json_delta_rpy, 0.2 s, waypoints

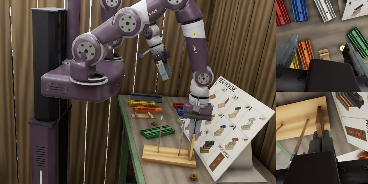R 448 -185 114, 1 2 -100, 100 -1 1, 7. L 341 226 222, 45 -8 -89, -17 -98 0, 94. Base. Camera 295 -1110 555, -6 95 -31, 99 9 9

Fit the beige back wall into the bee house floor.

{"right": {"position": {"x": -0.2, "y": 0.7, "z": 0.1}, "grip": 0.26}, "base": {"forward": 0.1, "left": 0.1, "turn_left": 0.0}}
